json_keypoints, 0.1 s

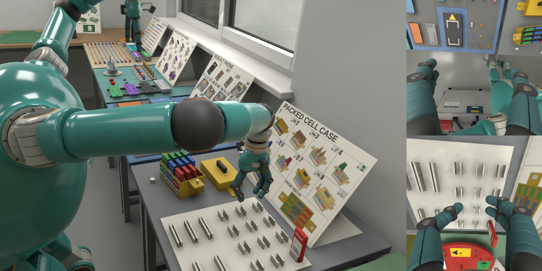R 547 -264 121, 1 0 -100, 99 10 1, 40, tips 0 -29 145, 12 28 147, -12 28 147. L 370 356 405, 0 -1 -100, 0 -100 1, 126, tips 0 75 145, 12 -74 147, -12 -74 147. Base. Camera 114 -907 696, 35 81 -46, 92 -38 5
{"right": {"points": [544.9, -264.1, 240.9, 516.7, -267.3, 120.4, 576.6, -261.0, 121.3], "thumb": [0.0, -29.3, 145.5], "index": [11.5, 28.1, 146.8], "middle": [-11.5, 27.9, 147.2]}, "left": {"points": [369.8, 356.7, 524.9, 370.4, 283.0, 405.3, 370.0, 429.1, 404.4], "thumb": [0.0, 75.1, 145.4], "index": [11.5, -74.0, 146.6], "middle": [-11.5, -74.0, 146.6]}, "base": [0.0, 0.0, 0.000]}

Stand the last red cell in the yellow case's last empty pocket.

{"right": {"points": [570.0, -312.4, 240.9, 541.7, -315.0, 120.4, 601.7, -309.8, 121.3], "thumb": [0.0, -29.4, 145.5], "index": [11.5, 28.2, 146.8], "middle": [-11.5, 28.0, 147.1]}, "left": {"points": [370.0, 356.5, 524.7, 370.5, 282.8, 405.2, 370.1, 428.9, 404.3]}}
